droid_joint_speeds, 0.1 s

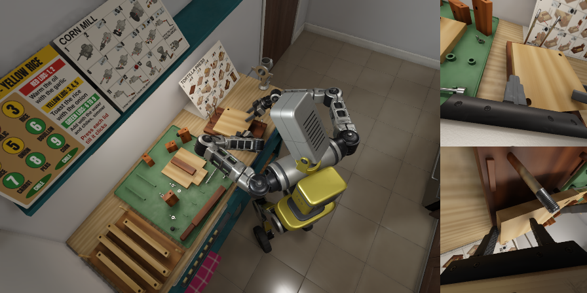R joints 81 32 -91 87 -76 38 -7, 529 12 81, 21 72 -66, -81 51 30, 66. L joints 98 27 -122 131 -147 104 138, 437 160 84, 78 33 -53, 43 -90 7, 0. Torso joints 396. Base. Camera -246 434 1279, 48 -14 -87, -42 -90 -9

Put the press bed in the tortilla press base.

[-0.04, -0.02, -0.01, -0.02, -0.01, -0.02, -0.02, 0.43, -0.04, 0.00, -0.03, -0.02, -0.05, -0.01, 0.02, 1.00, -0.001, 0.000, 0.000, 0.00]
